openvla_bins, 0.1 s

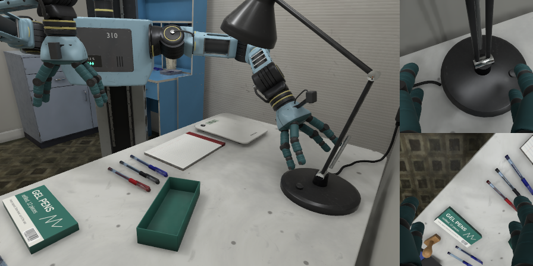R -288 -77 571, -3 93 38, 100 -1 10, 112, tips 19 -66 131, 19 66 131, -19 66 131, -19 -66 131. L 275 48 611, 43 86 -27, -85 28 -45, 112, tips 19 66 131, 19 -66 131, -19 -66 131, -19 66 131. Camera 341, 3 -93 -38

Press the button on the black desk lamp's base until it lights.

128 128 128 128 128 128 255 128 128 128 128 128 128 128 128 128 128 128 128 129 132 123 125 127 125 255 128 128 128 128 128 128 128 128 128 128 128 128
